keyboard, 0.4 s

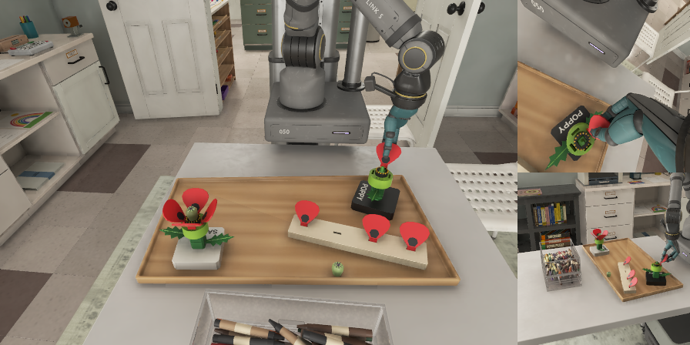R 265 389 584, -24 84 -49, 32 54 78, 0, tips 13 33 104, 17 43 105, 3 42 105. Base. Camera 518, -3 59 81, 100 5 0

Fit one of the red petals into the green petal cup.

> a1 f10
